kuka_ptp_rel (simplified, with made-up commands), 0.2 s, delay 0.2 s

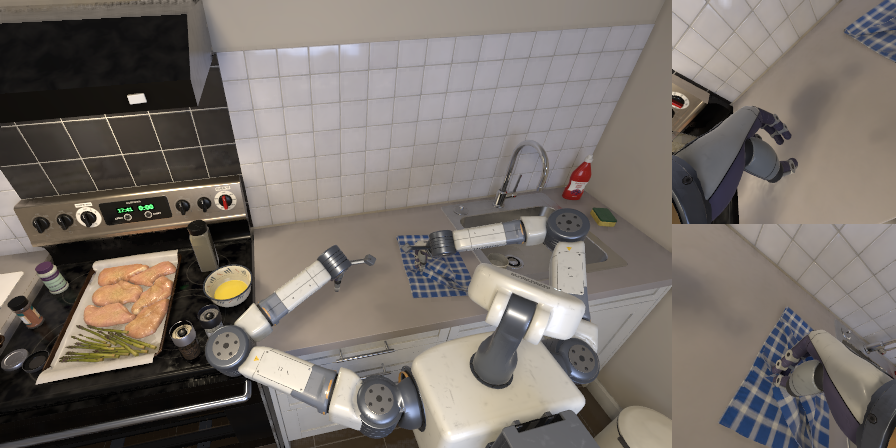R joints 118 32 -115 111 71 -71 92, 559 -104 981, 0 0 -100, 99 -15 0, 0, tips 14 35 126, 24 49 125, 7 52 127, -9 41 57, -21 40 52. L joints 99 61 -80 124 72 -82 59, 504 215 1035, 0 0 -100, -100 8 0, 30, tips 15 -24 125, 24 -69 125, 6 -69 125, -10 -40 66, -21 -39 60. Torso joints 627. Base. Camera -242 367 1878, 77 -16 -62, -22 -97 -2

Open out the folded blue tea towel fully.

R: PTP_REL {A1 -0.04, A2 -0.12, A3 0.04, A4 -0.13, A5 0.05, A6 -0.02, A7 -0.02}
R: SET_ring({ring_x 0.4, ring_y 1.6, ring_z -0.7})
L: PTP_REL {A1 -0.03, A2 0.00, A3 -0.02, A4 -0.06, A5 -0.01, A6 0.04, A7 -0.04}
L: GRIP(30.2)
